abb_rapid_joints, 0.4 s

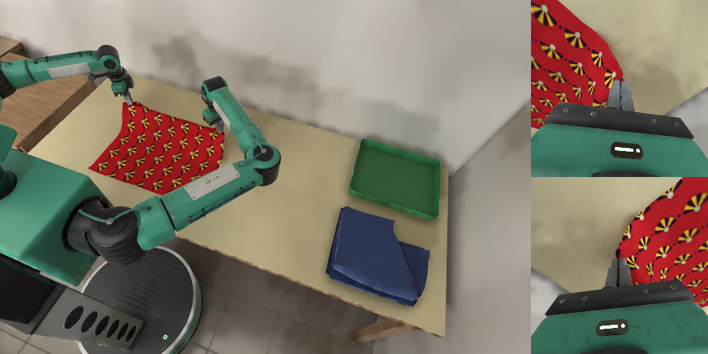R joints 85 37 -88 87 -94 89 -12, 656 -206 112, -1 0 -100, -88 47 1, 2. L joints 85 39 -87 88 86 -89 -13, 657 221 118, 1 -1 -100, 88 47 1, 2. Torso joints 600. Base. Camera -56 -628 1006, 53 16 -84, 34 -94 4
T_ROB_R: MoveAbsJ [85.1,37.1,-88.1,87.1,-93.8,89.1,-12.0], vmax, fine, tool0;
T_ROB_R: g_MoveTo 1.7;
T_ROB_L: MoveAbsJ [84.9,39.3,-87.0,88.3,85.6,-88.8,-13.1], vmax, fine, tool0;
T_ROB_L: g_MoveTo 1.8;
Set_torso [600.1];
Set_base [0.0,0.0,0.0];

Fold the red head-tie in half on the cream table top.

T_ROB_R: MoveAbsJ [86.9,40.6,-87.1,95.8,-91.8,91.7,-19.9], vmax, fine, tool0;
T_ROB_R: g_MoveTo 0.0;
T_ROB_L: MoveAbsJ [86.7,43.1,-85.6,97.0,87.7,-91.7,-21.3], vmax, fine, tool0;
T_ROB_L: g_MoveTo 1.1;
Set_base [0.1,0.0,0.0];
